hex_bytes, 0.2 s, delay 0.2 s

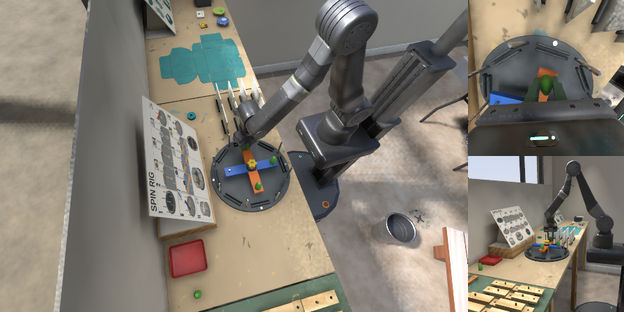R 68 837 501, 0 100 0, 81 0 59, 25. Base. Camera 917, 2 88 47, 100 -2 0

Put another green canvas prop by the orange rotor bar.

8008008008008008009E6800800800
